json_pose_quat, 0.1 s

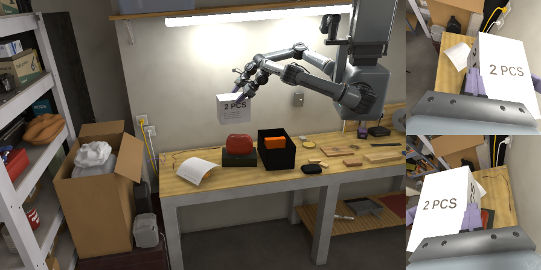R 705 -256 509, 56 43 -71, 47 -87 -16, 0. L 652 -101 509, 70 4 -71, 21 -97 15, 0. Base. Camera 448 1631 1124, 22 -87 -43, -97 -22 -6
{"right": {"position": [0.705, -0.256, 0.509], "rotation": [0.162, -0.903, -0.199, -0.343], "gripper": 0.000}, "left": {"position": [0.652, -0.101, 0.509], "rotation": [0.028, 0.917, 0.124, 0.378], "gripper": 0.000}, "base": [0.000, 0.000, 0.000]}

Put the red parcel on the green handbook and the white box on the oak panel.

{"right": {"position": [0.702, -0.242, 0.514], "rotation": [0.180, -0.897, -0.213, -0.344]}, "left": {"position": [0.653, -0.114, 0.515], "rotation": [0.050, 0.913, 0.119, 0.386]}, "base": [-0.027, -0.010, 0.000]}
